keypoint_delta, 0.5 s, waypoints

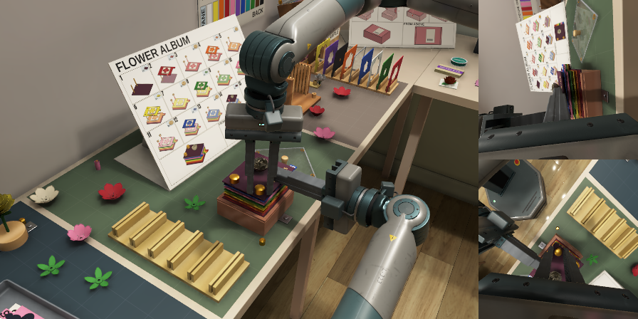R 52 528 633, 1 100 0, -100 1 6, 25. L 88 534 677, -79 11 61, 10 99 -6, 0. Base. Camera 631, 1 59 81, 100 -2 0

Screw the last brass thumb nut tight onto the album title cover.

R502500500470501545523501457 L500503500500504499499504500 B500500500
